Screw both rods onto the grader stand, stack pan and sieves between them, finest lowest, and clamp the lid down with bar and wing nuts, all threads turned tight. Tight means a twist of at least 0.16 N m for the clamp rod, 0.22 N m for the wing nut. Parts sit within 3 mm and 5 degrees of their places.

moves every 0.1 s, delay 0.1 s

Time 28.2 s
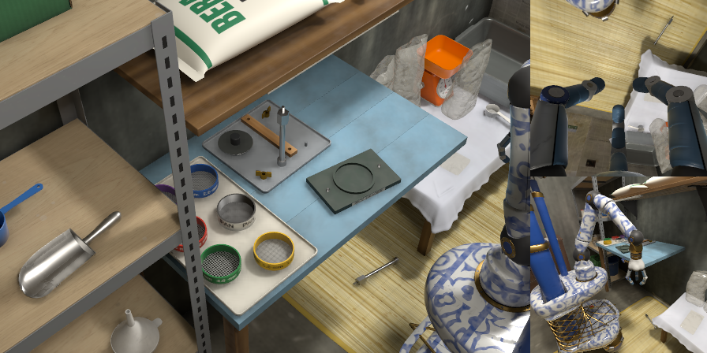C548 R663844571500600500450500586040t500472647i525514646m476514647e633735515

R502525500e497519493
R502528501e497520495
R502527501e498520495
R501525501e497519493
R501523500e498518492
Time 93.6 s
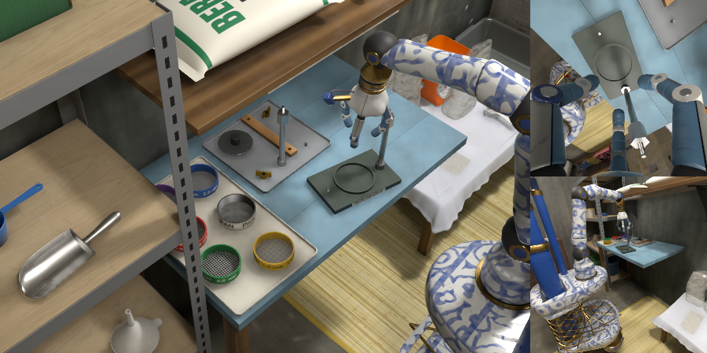C548 R549789539491599508520494598056t500464647i531518646m469518646e626725490

R484507500511446501500
R484508502511446500500
R484509504513446499500
R484509505514446498500
R484508505515447497500
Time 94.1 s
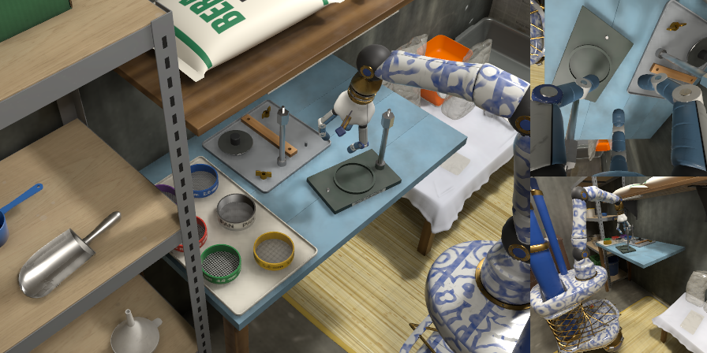C548 R540792540482597514438478575056t500464647i531518646m469518646e626725491

R483508505516448497500
R483508505517448496500
R484509505518448495500
R483509505520448495500
R483508506521449494500
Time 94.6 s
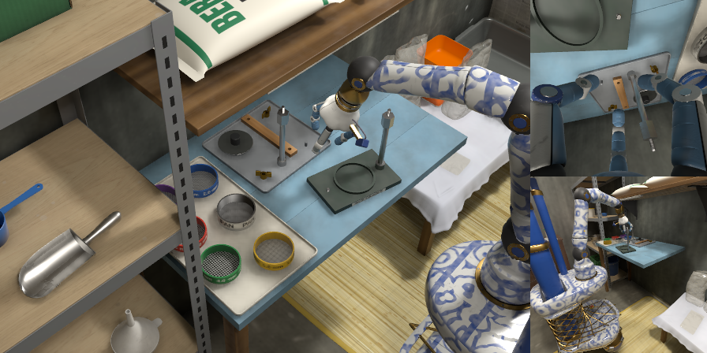C548 R529797543471593522406477475056t500464647i531518646m469518646e622726494

R483508507521450493500
R483509508522451492500
R483509507523451492500
R484509507523455492500
R488507506519464494500
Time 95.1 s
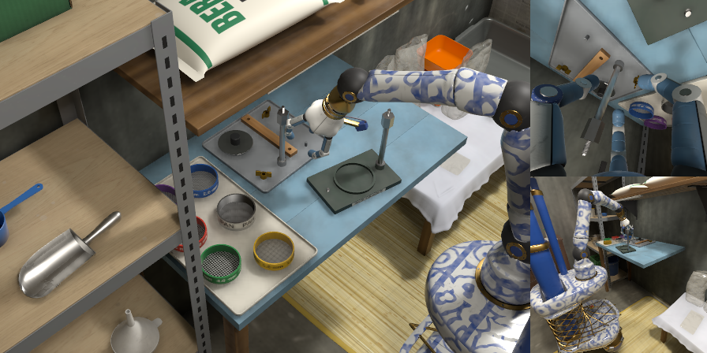C548 R519801547463588528461512409056t500464647i531518646m469518646e619728498

R492505504513475496500
R498502502507488498500
R501501501
hold
hold
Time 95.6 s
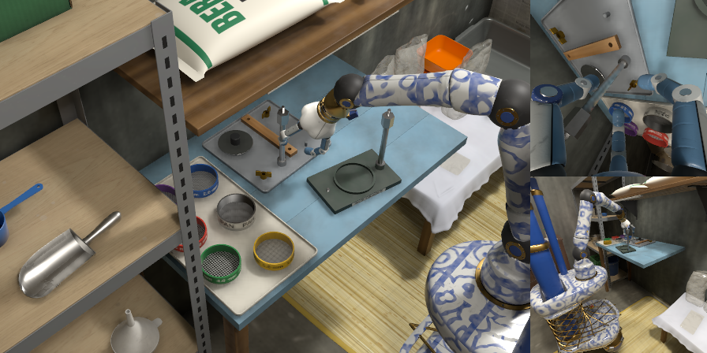C548 R516802548460586530483525405056t500464647i531518646m469518646e618728499

hold
hold
hold
R503500500
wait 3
R497500504t500504500i497499500m503498500
R492501507t500505500i496498500m504498500
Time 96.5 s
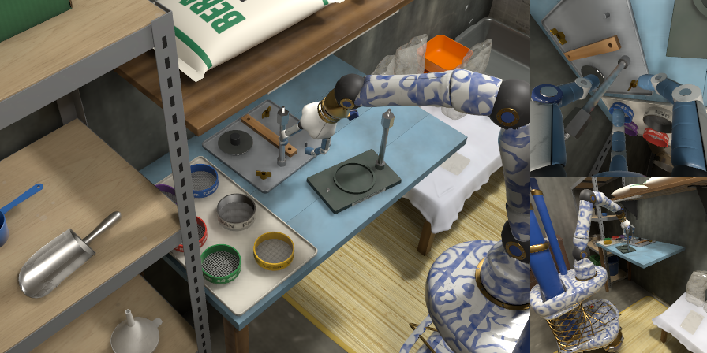C548 R517802548460586530483525405056t500464647i531518646m469518646e618728499

R487502511t500505500m504498500
R484501513499499500500t500504500i496498500m504498500
R486501512i498499500
R491501508t500507498i492495497m508495497
R497500503t500501500i499500500m501499500
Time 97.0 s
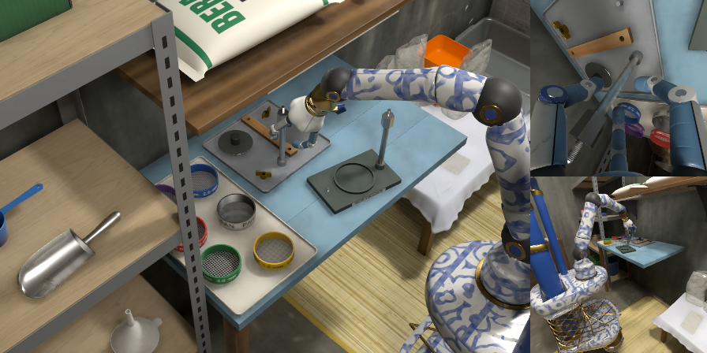C548 R509803554460587529484524404043t500471646i526515646m474515646e611732506

Rt500506498i493496498m507496498
Rt500497501i502501502m497502502
hold
Rt500500501i501500501m499500501
Rt500504500i497498500m504498500
